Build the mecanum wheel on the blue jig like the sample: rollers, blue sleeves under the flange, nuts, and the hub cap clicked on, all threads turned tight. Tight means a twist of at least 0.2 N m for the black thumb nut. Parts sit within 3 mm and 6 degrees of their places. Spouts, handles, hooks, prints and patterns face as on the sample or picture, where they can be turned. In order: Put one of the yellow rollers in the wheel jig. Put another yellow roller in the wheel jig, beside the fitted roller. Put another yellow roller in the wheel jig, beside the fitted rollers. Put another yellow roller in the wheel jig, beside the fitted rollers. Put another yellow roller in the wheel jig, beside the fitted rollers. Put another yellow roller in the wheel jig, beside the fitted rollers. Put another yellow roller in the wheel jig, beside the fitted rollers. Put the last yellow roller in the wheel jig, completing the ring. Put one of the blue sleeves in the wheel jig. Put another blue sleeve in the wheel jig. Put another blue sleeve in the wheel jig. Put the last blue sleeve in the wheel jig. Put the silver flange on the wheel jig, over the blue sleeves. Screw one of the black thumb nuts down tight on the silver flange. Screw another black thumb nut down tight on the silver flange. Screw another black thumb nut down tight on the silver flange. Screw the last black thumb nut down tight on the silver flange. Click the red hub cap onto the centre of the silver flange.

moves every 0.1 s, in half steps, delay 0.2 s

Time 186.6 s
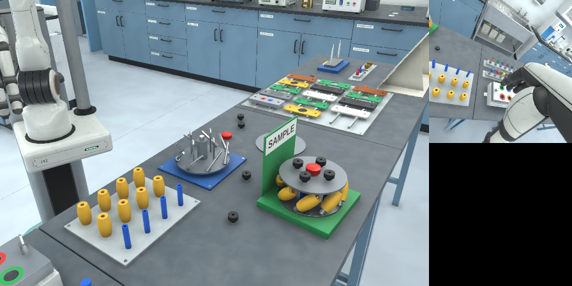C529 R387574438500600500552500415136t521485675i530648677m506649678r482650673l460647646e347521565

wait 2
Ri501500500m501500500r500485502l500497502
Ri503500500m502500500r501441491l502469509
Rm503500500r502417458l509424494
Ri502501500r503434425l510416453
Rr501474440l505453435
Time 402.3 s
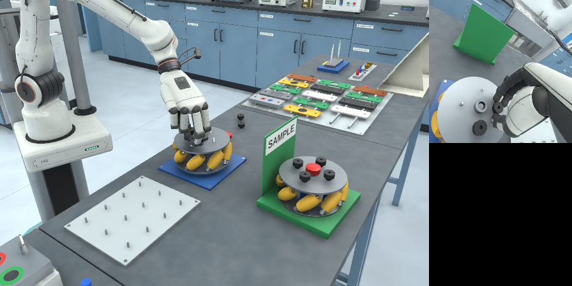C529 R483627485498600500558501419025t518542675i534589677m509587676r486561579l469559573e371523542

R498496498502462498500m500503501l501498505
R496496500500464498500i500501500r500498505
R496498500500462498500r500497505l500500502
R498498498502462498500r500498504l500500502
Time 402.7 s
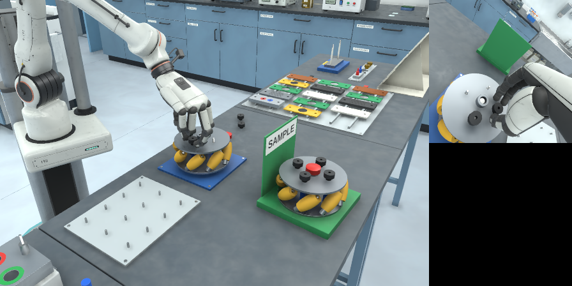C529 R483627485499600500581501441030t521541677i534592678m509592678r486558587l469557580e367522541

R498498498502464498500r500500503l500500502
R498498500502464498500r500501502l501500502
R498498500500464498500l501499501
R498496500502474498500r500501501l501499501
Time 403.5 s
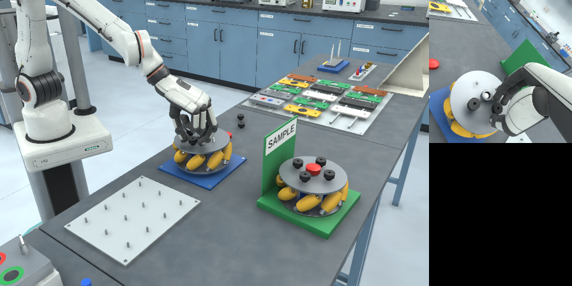C529 R483627485499600500598500482030t521541677i534592678m509593678r486557594l470556584e369523537

R498498500t501505500i500495500m500495500
Ri500495500
R500498500t500499500i500495500m500495500
Rt500499500i500495500m500495500
R500500502i500495500m500495500
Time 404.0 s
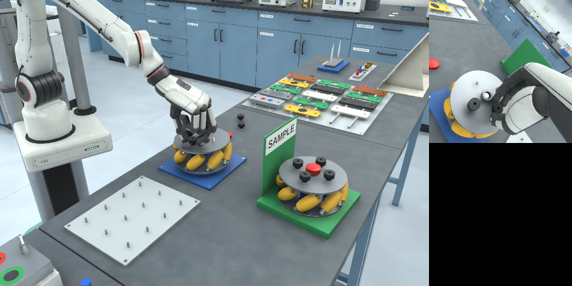C529 R483627485499600500598501481024t521543677i534588678m509588678r486557594l470556584e369523537

Ri500494500m500495500
Ri500494500m500498500
Ri500494500m500500499
R496500500500510500500t501510498i499497498m500496498r500500499
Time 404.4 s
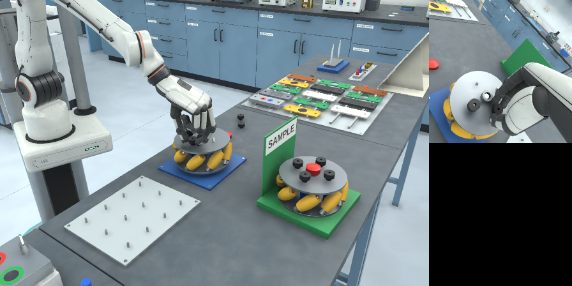C529 R484627485499600500598500481020t521541677i534581679m509583678r486557594l470556584e369523537

R496500500500526500500t502522494i498492496m500490496r500500496l500501497
R496500500500534498500t503532490i497487494m499485494l501500496
R496498500500536498500t504533489i497486494m499484493r500500496l501501496
R498498500498538500500t505532489r500500496l501501496
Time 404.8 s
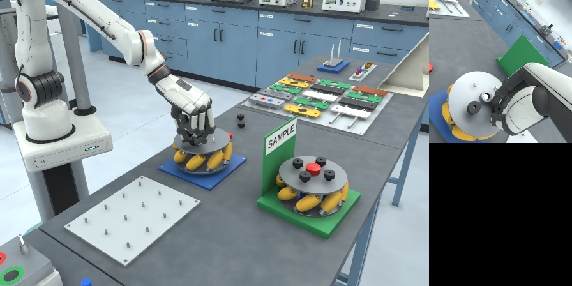C529 R484627486500600500595501469017t520543677i534579678m509583678r486557591l470556582e368523538

R498498498498538502500t507530489r500500496
R498498498500538500500m499483492r500501496l500501497
R498498498500540500500t510527491i497489496m499484492r499501496l500501497
R496498496500544500500t512530490i496488496m499482492r499501496l500501497
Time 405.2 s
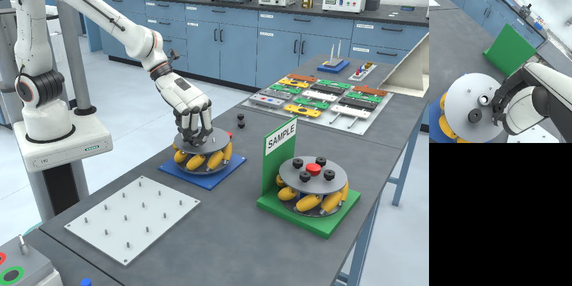C529 R484627486500600500583500444014t516545676i534578677m509584678r487557586l470557578e367522540

R496498496498546500500m499481491r499501496l500501497
R496498496498548502500t514530490l500501497
R496498494500550502500t516530490r500502498
R496498496500550502500
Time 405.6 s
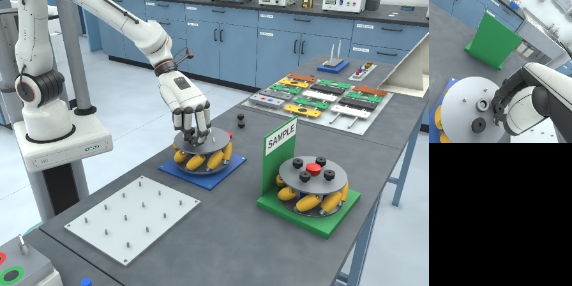C529 R484627486501600500562499421014t513545675i533577677m509585679r486558581l469559574e369522542

R496498498498548502500t519530490i497487494r500502499
R494498496500548502500
R494498496500546502500t521530490r499502499
R492498497500542502500
